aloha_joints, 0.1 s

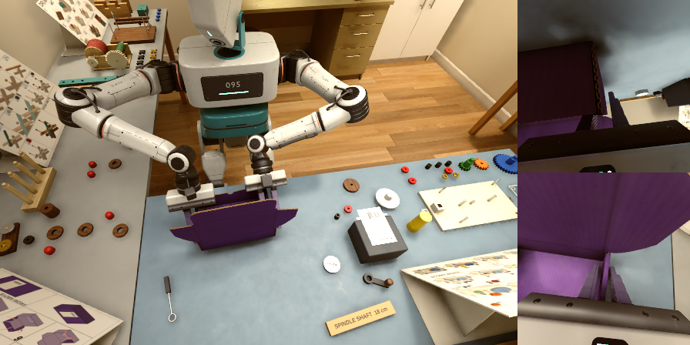R joints 111 37 -117 108 -108 61 -107, 562 -154 30, 50 3 -86, 7 -100 0, 24. L joints 102 20 -117 116 -147 83 -65, 560 72 38, 84 6 -54, -7 100 1, 24. Torso joints 230. Base. Camera 879 -29 771, -58 10 -81, 15 99 1
[1.776, 0.341, -2.038, 2.031, -2.558, 1.449, -1.130, 0.19, 1.944, 0.647, -2.038, 1.884, -1.882, 1.058, -1.860, 0.19, 0.230, 0.000, 0.000, 0.000]

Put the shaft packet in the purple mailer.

[1.870, 0.389, -1.923, 2.043, -2.259, 1.412, -1.283, 0.19, 2.020, 0.638, -2.006, 1.840, -1.680, 1.134, -1.975, 0.19, 0.229, 0.000, 0.000, 0.000]
